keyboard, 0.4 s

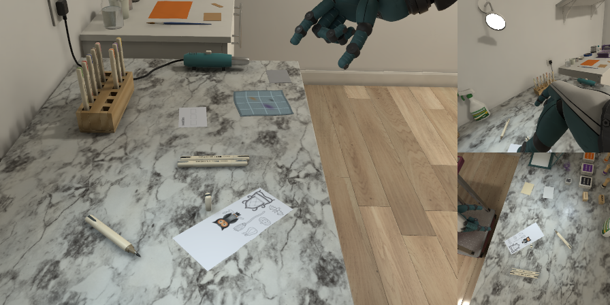R 139 256 654, -60 67 -42, -61 -5 79, 57, tips 15 -2 124, 15 96 125, 6 44 75, -10 40 66. Camera 575, 0 56 83, 100 0 0

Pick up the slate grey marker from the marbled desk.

> a18 f8 s5 i2 q6 l3 x27 thumb 1 13 -17 index 1 -18 -17
